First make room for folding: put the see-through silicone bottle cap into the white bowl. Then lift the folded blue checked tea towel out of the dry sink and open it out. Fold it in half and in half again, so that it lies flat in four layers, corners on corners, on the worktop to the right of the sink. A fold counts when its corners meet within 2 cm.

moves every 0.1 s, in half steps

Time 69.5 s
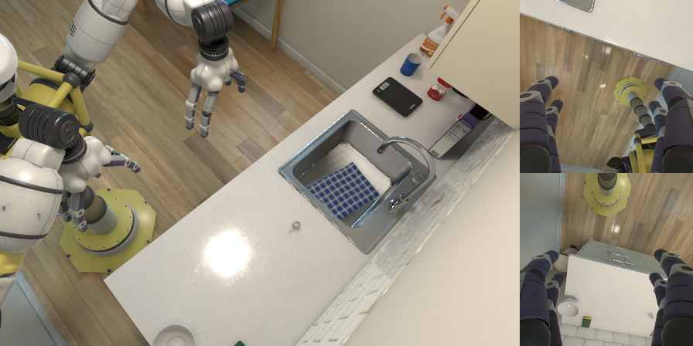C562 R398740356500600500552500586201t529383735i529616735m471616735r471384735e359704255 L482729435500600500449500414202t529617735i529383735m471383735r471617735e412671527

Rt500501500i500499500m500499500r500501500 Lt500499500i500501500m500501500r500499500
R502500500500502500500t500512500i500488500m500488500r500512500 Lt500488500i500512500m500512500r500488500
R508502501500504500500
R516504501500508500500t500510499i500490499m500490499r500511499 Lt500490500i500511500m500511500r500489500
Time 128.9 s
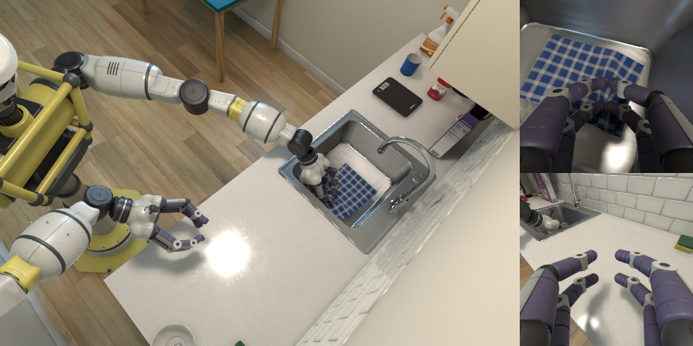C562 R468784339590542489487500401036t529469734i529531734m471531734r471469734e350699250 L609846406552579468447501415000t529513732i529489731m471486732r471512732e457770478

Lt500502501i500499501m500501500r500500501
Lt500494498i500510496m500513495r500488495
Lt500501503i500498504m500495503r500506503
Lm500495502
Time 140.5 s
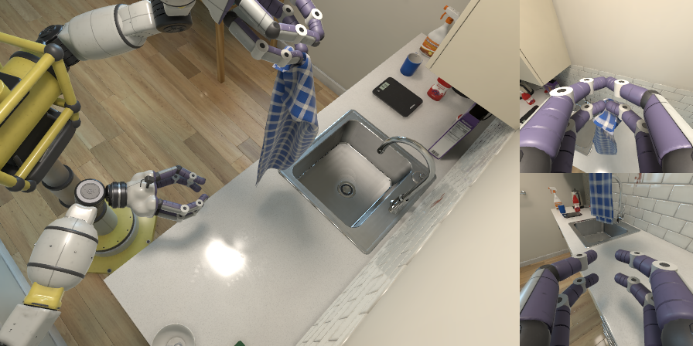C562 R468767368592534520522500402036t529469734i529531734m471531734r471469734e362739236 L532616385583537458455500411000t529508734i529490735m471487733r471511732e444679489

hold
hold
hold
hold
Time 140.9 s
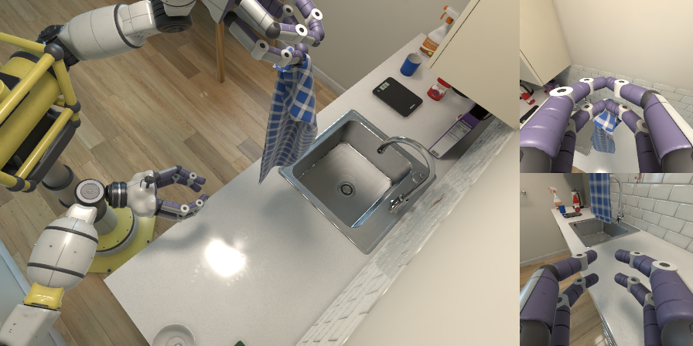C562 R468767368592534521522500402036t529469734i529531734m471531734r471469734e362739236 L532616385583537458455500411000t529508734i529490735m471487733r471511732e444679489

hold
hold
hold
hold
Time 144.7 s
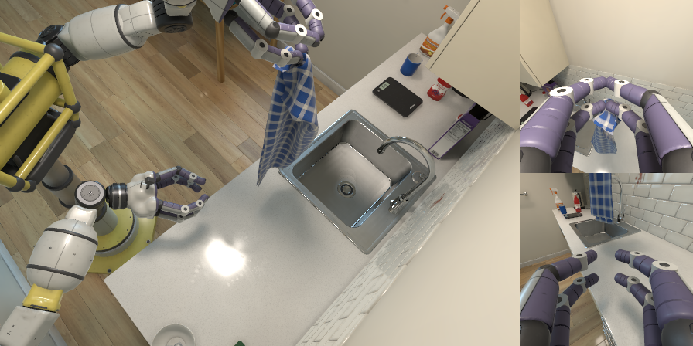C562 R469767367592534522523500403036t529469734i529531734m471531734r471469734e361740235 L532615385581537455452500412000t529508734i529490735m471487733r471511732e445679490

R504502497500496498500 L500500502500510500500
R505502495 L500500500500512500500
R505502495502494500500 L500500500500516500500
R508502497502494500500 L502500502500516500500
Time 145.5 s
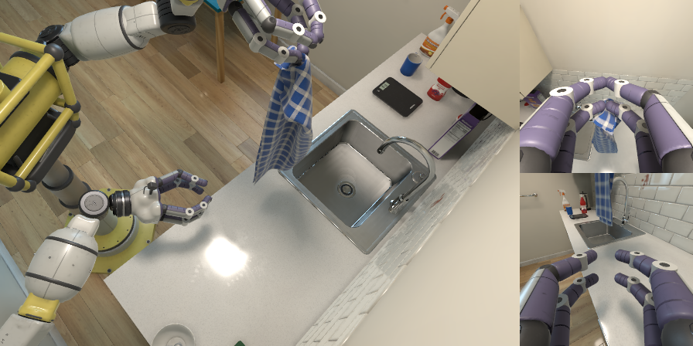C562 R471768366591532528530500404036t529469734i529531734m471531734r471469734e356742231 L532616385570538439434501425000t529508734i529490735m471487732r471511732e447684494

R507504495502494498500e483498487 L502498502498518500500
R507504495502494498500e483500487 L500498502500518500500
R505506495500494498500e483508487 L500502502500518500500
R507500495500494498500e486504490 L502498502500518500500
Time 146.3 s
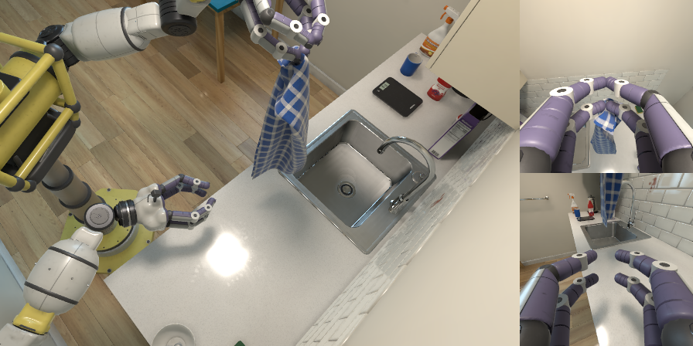C562 R474769364589529536537500407036t529469734i529531734m471531734r471469734e350743227 L532615385551537422416500445000t529508734i529490735m471487732r471511732e448685495

R506502497500494500500 L500500502500514500500
R505500495502496500500 L500498500500514500500
R505500495502496498500 L502500502500512500500
R506502497 L502500502500508500500
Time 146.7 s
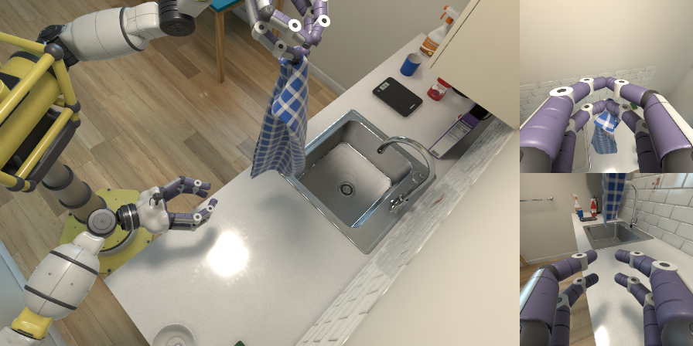C562 R475769363588528539541500409036t529469734i529531734m471531734r471469734e348743225 L532615385542537417411500454000t529508734i529490735m471487732r471511732e447684493

L502500502500506500500
R500500500500498500500e495506497 L500498500500504500500
R500500498e493514495 L500500500
R502502498 Le499498506
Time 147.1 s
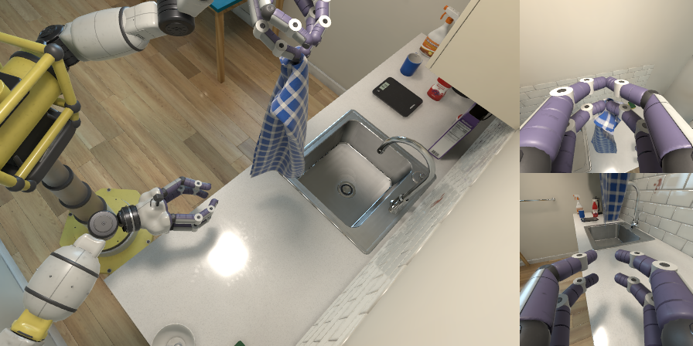C562 R476769363587527540542500409036t529469734i529531734m471531734r471469734e347744225 L532616385539537416409500458000t529508734i529490735m471487732r471511732e447683493

L500500500500500500500
hold
hold
hold
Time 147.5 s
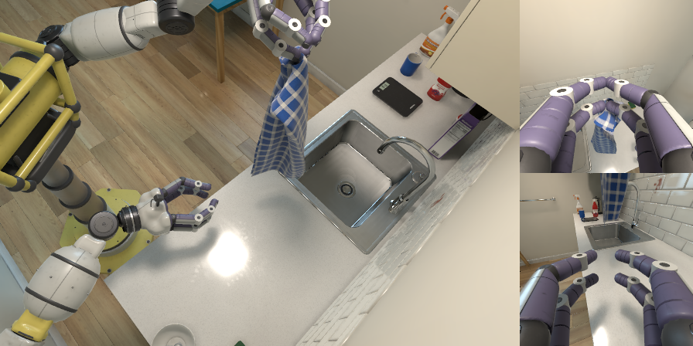C562 R476770363587527540542500409036t529469734i529531734m471531734r471469734e347745225 L532615385539537416409500458000t529508734i529490735m471487732r471511732e447683493

hold
hold
hold
hold
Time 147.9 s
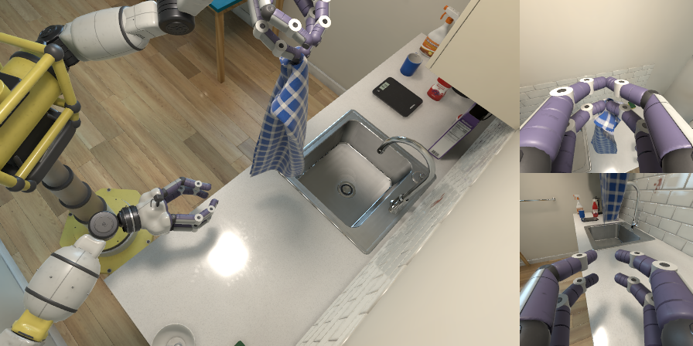C562 R476770363587527540542500409036t529469734i529531734m471531734r471469734e347745225 L532616385539537416409500458000t529508734i529490735m471487732r471511732e447683493

hold
hold
hold
hold
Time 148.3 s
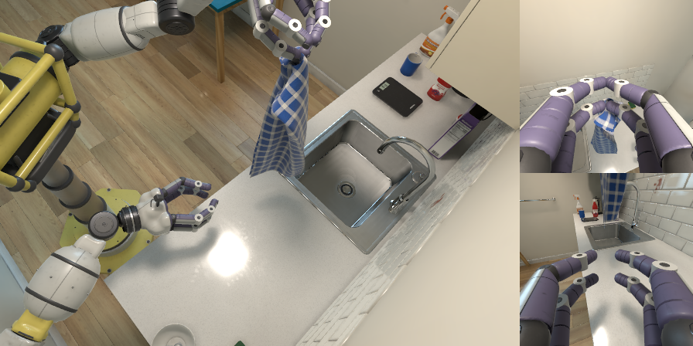C562 R476770363587527540542500409036t529469734i529531734m471531734r471469734e347745225 L532616385539537416409500458000t529508734i529490735m471487732r471511732e447683493

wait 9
R507500503
R518500507502500498500
R531500515
R544500519501500496500e526542522
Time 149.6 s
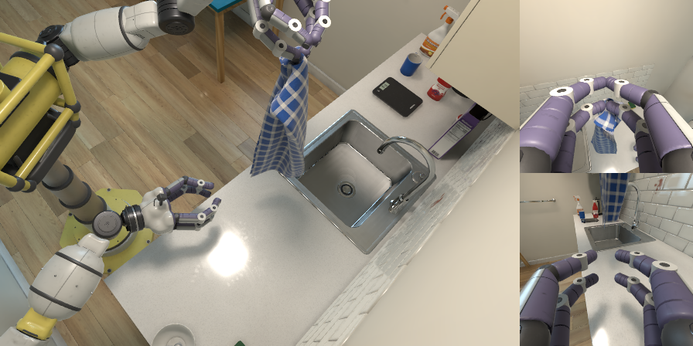C562 R479770365587526541542500409036t529469734i529531734m471531734r471469734e350746227 L532616385539537416409500458000t529508734i529490735m471487732r471511732e447683493

R557498522503500493500e530572531
R563504525503500493500e534588541
R568502528503498491500e535592549
R566500529504500491500e532594551
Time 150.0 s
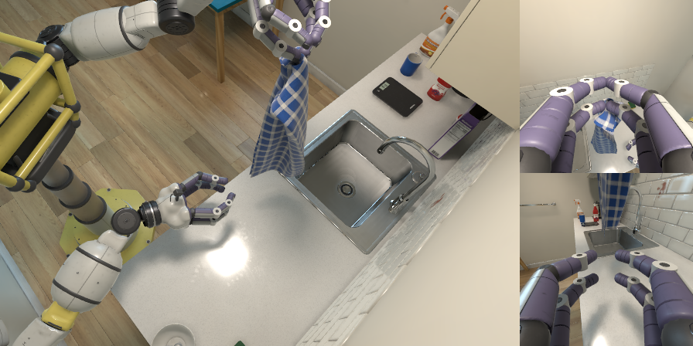C562 R492769370588523542543500410036t529469734i529531734m471531734r471469734e357760235 L532616385539538416409500458000t529508734i529490735m471487732r471511732e447683493

R562502528504500491500e528588552
R559502524504500491500e525576550
R553500521e522558543
R544502521e523542540
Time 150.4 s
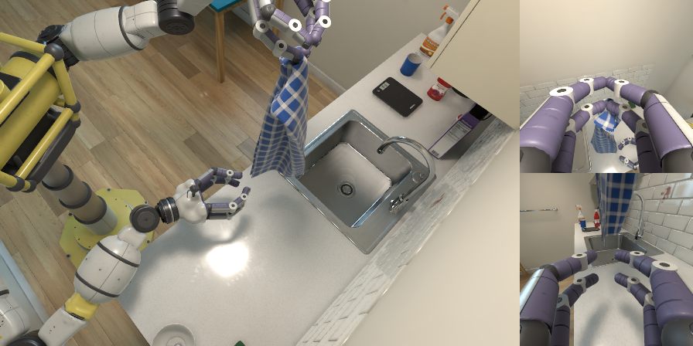C562 R505769376588519543544500410036t529469734i529531734m471531734r471469734e363773244 L532616385539538416409500458000t529508734i529490735m471487732r471511732e447683493

R536500518501502496500e520524531
R531500515
R524500512
R520502509
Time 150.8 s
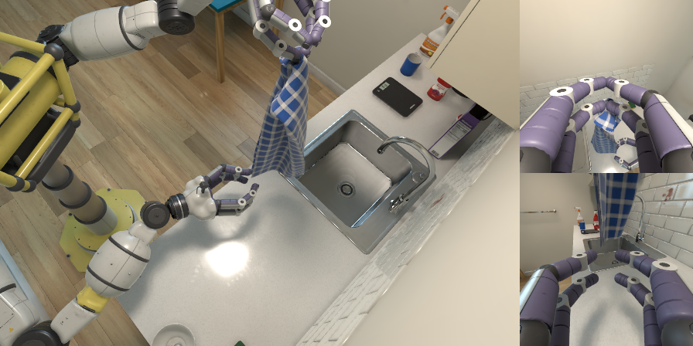C562 R512769379589517543544500410036t529469734i529531734m471531734r471469734e368775250 L532616385539537416409500458000t529508734i529490735m471487732r471511732e447683494

R514500508
R509500504
R504500501
hold
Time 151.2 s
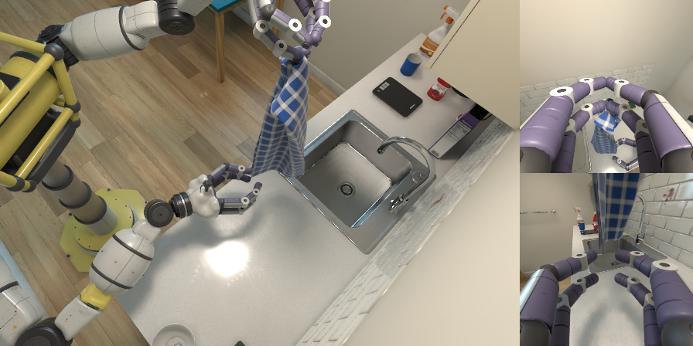C562 R514769380589517543544500410036t529469734i529531734m471531734r471469734e369775252 L532616385539537416409500458000t529508734i529490735m471487732r471511732e447683494

hold
R502500498
R503500495
R504500491
R505500485
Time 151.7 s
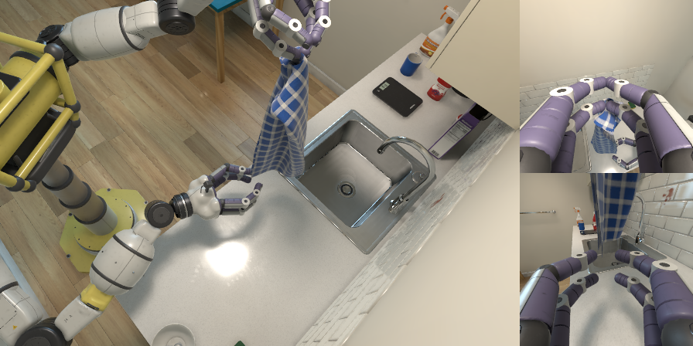C562 R515769379589517543543500410036t529469734i529531734m471531734r471469734e369775251 L532616385539537416409500458000t529508734i529490735m471487732r471511732e447683494

R509500480
R511500480e493508495
R511500480e492518499
R509502480e491514497
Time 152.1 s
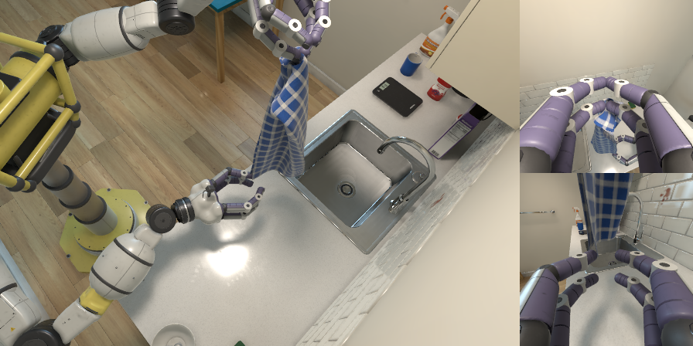C562 R517770375589517543544500410036t529469734i529531734m471531734r471469734e367776250 L532616385539537416409500458000t529508734i529490735m471487732r471511732e447683494

R509498482e493506497
R508498486
R506500491
R503500493
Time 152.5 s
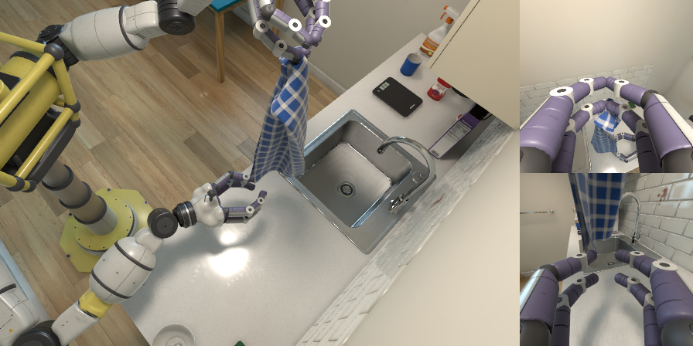C562 R518769372589517543544500410036t529469734i529531734m471531734r471469734e366777249 L532616385539537416409500458000t529508734i529490735m471487732r471511732e447683494

R501500496
hold
hold
hold
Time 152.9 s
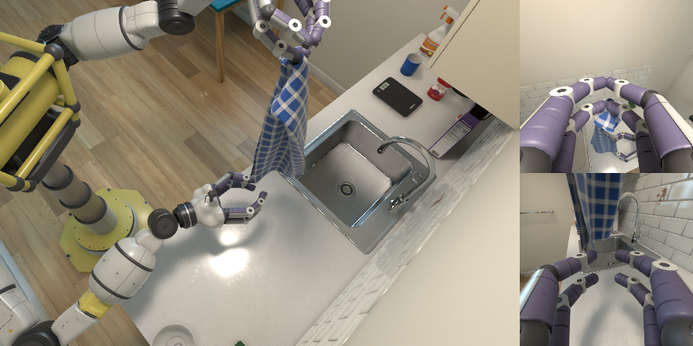C562 R518769371589517543544500410036t529469734i529531734m471531734r471469734e366777249 L532616385539537416409500458000t529508734i529490735m471487732r471511732e447683494

hold
hold
hold
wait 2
R500496500
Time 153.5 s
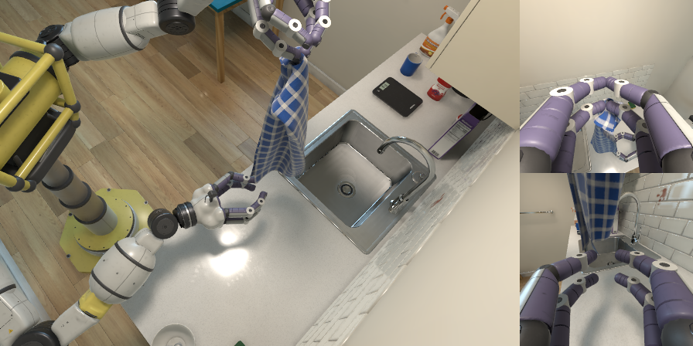C562 R518769371589517543543500410036t529469734i529531734m471531734r471469734e366777249 L532616385539537416409500458000t529508734i529490735m471487732r471511732e447683494

R500490500
R500482502
R498478502
R498480502
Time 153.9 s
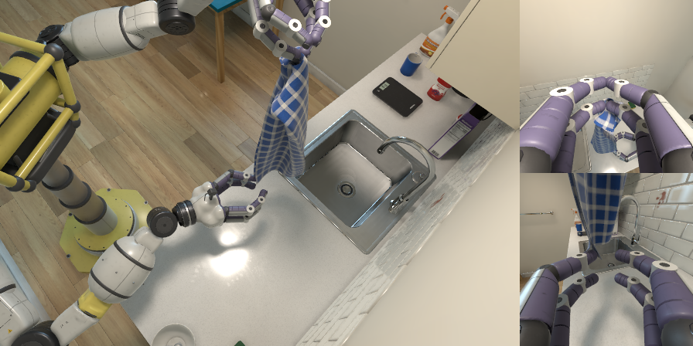C562 R518765372589517543543500410036t529469734i529531734m471531734r471469734e367775249 L532616385539537416409500458000t529508734i529490735m471487732r471511732e447683494

R500488500
R500494500
hold
hold
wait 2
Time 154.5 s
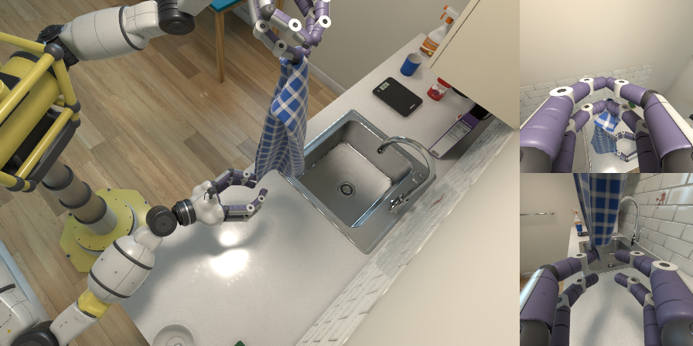C562 R518764372589517543543500410036t529469734i529531734m471531734r471469734e367774249 L532616385539537416409500458000t529508734i529490735m471487732r471511732e447683494

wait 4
R498500502t500503500i500498500m500497500r500503500
R499500506t500507498i500491497m500491497r500509497
R499498508t500504500i500496500m500496500r500504500
R499498508t500504501i500497501m500497501r500503501
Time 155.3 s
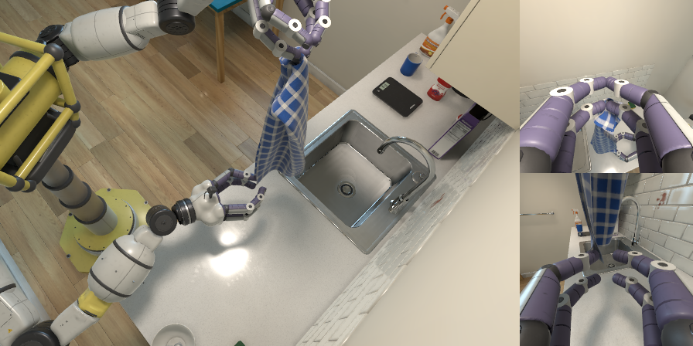C562 R518764373589517543543500410025t529474733i529525733m471525733r471475733e368774249 L532616385539537416409500458000t529508734i529490735m471487732r471511732e447683494

R497498507t500502501i500499502m500499502r500501502
R497500507t500504501i500497501m500496501r500504501
R497500509t500504500i500495500m500495500r500505500
R497498509t500508497i500489496m500489496r500511496
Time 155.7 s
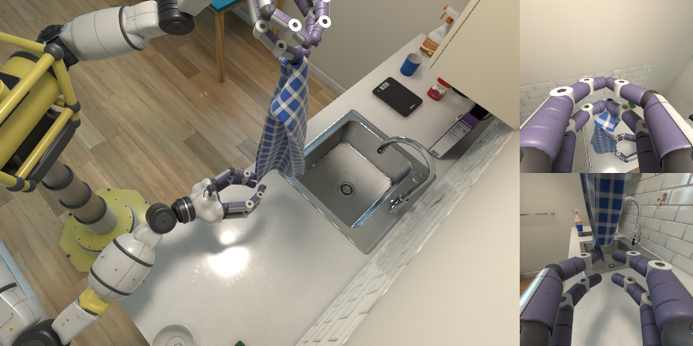C562 R518764374589517543543500410019t529478735i529523735m471523735r471477735e368774250 L532616385539537416409500458000t529508734i529490735m471487732r471511732e447683494

R497498509t500504500i500495500m500495500r500505500
R497498507t500507497i500490496m500490496r500510496
R497500507t500517493i500477490m500477490r500523490
R499500506t500503501i500498501m500498501r500502501
